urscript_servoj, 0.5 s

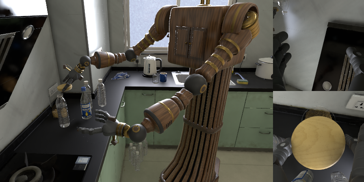R joints 15 45 73 28 -53 112, 631 -661 225, 58 -34 -74, -49 -87 1, 92, tips 0 -57 145, 23 84 143, 0 52 147, -23 87 141. L joints 42 -10 26 -83 56 -27, 737 -92 245, 46 -89 0, 89 46 1, 111, tips 0 65 145, 23 -64 146, 0 -64 147, -23 -63 147. Torso joints 930. Camera 1058 611 714, -60 -70 -39, -76 65 -1
servoj([0.2545, 0.7894, 1.2801, 0.4897, -0.9218, 1.9590]) # right
rq_move(70) # right
set_thumb([0.000, -0.057, 0.145]) # right
set_index([0.023, 0.084, 0.143]) # right
set_middle([0.000, 0.052, 0.147]) # right
set_ring([-0.023, 0.087, 0.141]) # right
servoj([0.7326, -0.1786, 0.4482, -1.4433, 0.9746, -0.4678]) # left
rq_move(30) # left
set_thumb([0.000, 0.065, 0.145]) # left
set_index([0.023, -0.064, 0.146]) # left
set_middle([0.000, -0.064, 0.147]) # left
set_ring([-0.023, -0.063, 0.147]) # left
set_torso([0.930])

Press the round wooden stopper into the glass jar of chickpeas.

servoj([0.2832, 0.7692, 1.2247, 0.4736, -0.8907, 1.9490]) # right
rq_move(100) # right
set_thumb([0.000, -0.019, 0.141]) # right
set_index([0.023, 0.089, 0.140]) # right
set_middle([0.000, -0.002, 0.133]) # right
set_ring([-0.023, 0.089, 0.140]) # right
servoj([0.7358, -0.1782, 0.4415, -1.4399, 0.9756, -0.4719]) # left
rq_move(29) # left
set_thumb([0.000, 0.066, 0.145]) # left
set_middle([0.000, -0.064, 0.146]) # left
set_ring([-0.023, -0.064, 0.147]) # left
